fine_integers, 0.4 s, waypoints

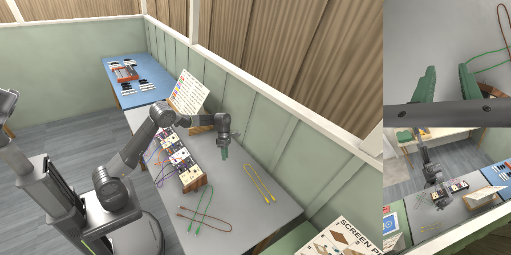R 697 -121 166, -14 -50 -86, -80 -45 39, 32. Base. Camera 164 -660 1012, 37 66 -65, 88 -47 2
69749,-12050,16622,22990,-12317,1599,3164,0,0,0

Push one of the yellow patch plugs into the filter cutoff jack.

77271,-25614,11317,20353,-14267,6666,3164,10,8,-4
